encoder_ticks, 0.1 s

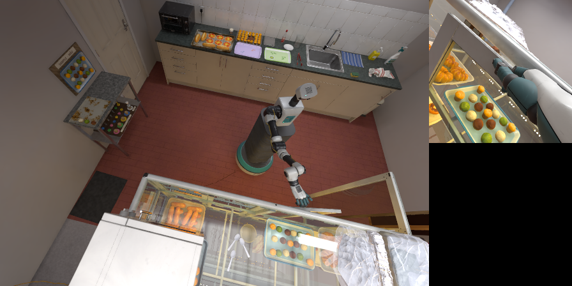R joints 79 1 52 16 -67 -11, 781 -182 420, 45 15 -88, 86 21 47, 0, tips 65 96 79, 23 80 105, 5 84 111, -13 78 106, -32 68 91. Torso joints 394. Base. Camera 856 -868 1612, -44 11 -89, 12 99 6
2944,2054,2641,2234,1290,1918,0,65,96,79,23,80,105,5,84,111,-13,78,106,-32,68,91,394,0,0,2048

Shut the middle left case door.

2978,2049,2545,2216,1366,1905,0,64,96,79,22,81,105,5,84,111,-13,78,106,-32,69,92,394,0,0,2048
